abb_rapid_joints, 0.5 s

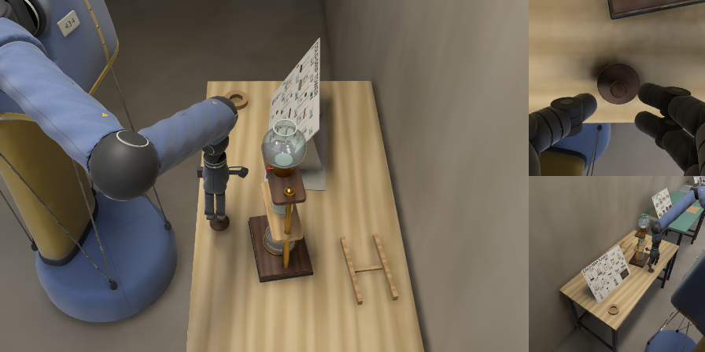R joints 98 39 -125 125 -62 -11 -108, 564 -192 90, -1 0 -100, 17 -99 0, 37, tips 0 -31 177, 15 29 178, -15 29 178. Torso joints 731. Base. Camera 924 -1182 1421, -15 64 -75, 97 23 1
MoveAbsJ [97.6,38.6,-124.7,124.8,-61.8,-11.3,-108.2], vmax, fine, tool0;
g_MoveTo 37.5;
Set_thumb [0.0,-30.8,176.8];
Set_index [15.2,29.0,178.2];
Set_middle [-15.2,29.2,178.4];
Set_torso [731.4];
Set_base [0.0,0.0,0.0];

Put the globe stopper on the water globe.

MoveAbsJ [95.8,38.3,-125.0,123.5,-60.9,-12.7,-109.1], vmax, fine, tool0;
g_MoveTo 37.6;
Set_index [15.2,29.4,178.3];
Set_middle [-15.2,29.0,178.5];
Set_torso [733.4];
